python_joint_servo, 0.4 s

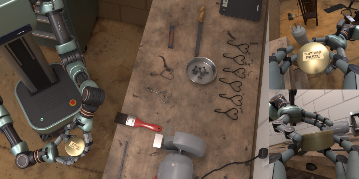R joints 35 -6 45 106 -70 -9, 665 32 99, 33 90 28, 94 -30 -14, 51, tips 0 -38 145, 12 51 146, -12 9 141. L joints 41 -7 83 35 -92 34, 670 37 133, 37 -67 -65, -92 -38 -13, 80, tips 0 44 145, 12 -58 146, -12 -48 147. Torso joints 689. Camera 1075 105 1386, -36 20 -91, 51 86 -2
right.servo_j([0.618, -0.104, 0.789, 1.854, -1.220, -0.150])
right.gripper.move(0.051)
right.move_thumb(0.000, -0.038, 0.145)
right.move_index(0.012, 0.051, 0.146)
right.move_middle(-0.012, 0.009, 0.141)
left.servo_j([0.712, -0.115, 1.444, 0.619, -1.612, 0.594])
left.gripper.move(0.080)
left.move_thumb(0.000, 0.044, 0.145)
left.move_index(0.012, -0.058, 0.146)
left.move_middle(-0.012, -0.048, 0.147)
torso.move(0.689)

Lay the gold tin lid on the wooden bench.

right.servo_j([0.616, -0.105, 0.793, 1.853, -1.218, -0.147])
right.gripper.move(0.036)
right.move_thumb(0.000, -0.015, 0.139)
right.move_index(0.012, 0.018, 0.142)
right.move_middle(-0.012, 0.010, 0.141)
left.servo_j([0.722, -0.115, 1.452, 0.619, -1.625, 0.605])
left.gripper.move(0.065)
left.move_thumb(0.000, 0.026, 0.142)
left.move_index(0.012, -0.057, 0.147)
left.move_middle(-0.012, -0.021, 0.144)
